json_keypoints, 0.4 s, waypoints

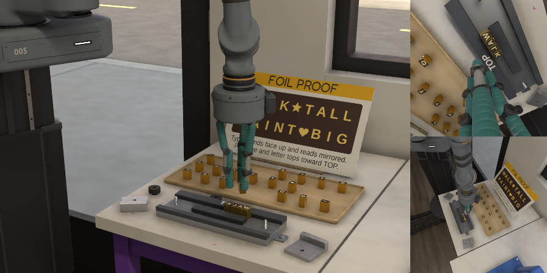R 418 309 71, 1 0 -100, 55 -83 0, 20. Camera 1333 -431 587, -77 55 -34, 58 81 -1
{"arm": {"points": [417.3, 308.4, 190.6, 406.8, 325.6, 70.6, 429.1, 292.0, 70.6]}}

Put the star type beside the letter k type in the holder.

{"arm": {"points": [405.9, 262.0, 185.9, 407.0, 279.3, 65.9, 405.2, 244.7, 65.9]}}
